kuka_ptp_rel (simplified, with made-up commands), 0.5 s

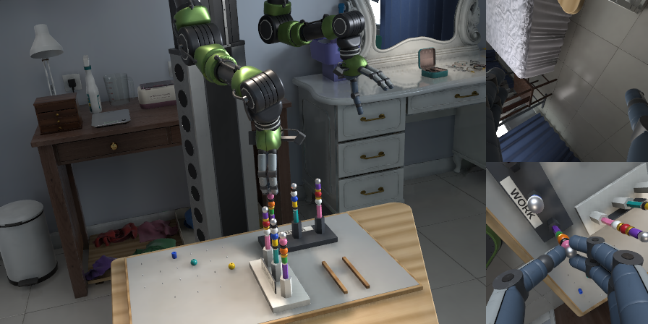R joints 10 23 63 16 -106 38, 582 -298 171, 17 -17 -97, 68 -70 24, 2, tips 0 -9 145, 12 11 146, -12 9 146. L joints 0 -18 119 -2 -100 -3, 438 224 246, 66 0 -76, -75 6 -65, 126, tips 0 75 145, 12 -74 147, -12 -74 147. Torso joints 820. Base. Camera 1452 -957 670, -77 52 -37, 59 81 -9

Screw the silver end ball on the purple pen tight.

R: PTP_REL {A1 0.23, A2 -2.57, A3 3.82, A4 4.83, A5 23.94, A6 53.86}
R: GRIP(0.0)
